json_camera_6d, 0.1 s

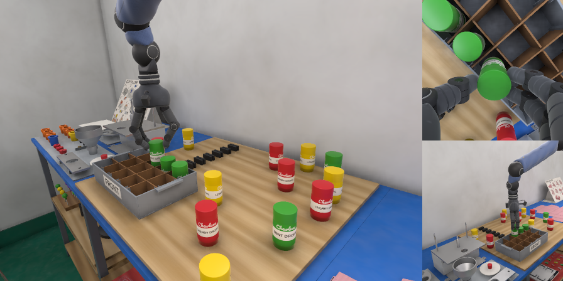R -171 4 794, 4 95 30, -100 3 6, 36, tips 0 -30 176, 15 29 178, -15 29 178. Base. Camera 388, -5 -95 -32
{"arm": {"position": [-0.171, 0.004, 0.794], "rotation": [-0.050, 0.307, -0.951, -0.998, 0.027, 0.061], "gripper": 0.036, "thumb": [0.000, -0.030, 0.176], "index": [0.015, 0.029, 0.178], "middle": [-0.015, 0.029, 0.178]}, "base": [0.000, 0.000, 0.000]}

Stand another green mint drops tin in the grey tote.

{"arm": {"position": [-0.170, 0.026, 0.801], "rotation": [-0.050, 0.310, -0.949, -0.998, 0.027, 0.061], "gripper": 0.022, "thumb": [0.000, -0.016, 0.172], "index": [0.015, 0.019, 0.176], "middle": [-0.015, 0.018, 0.175]}, "base": [0.000, 0.000, 0.000]}
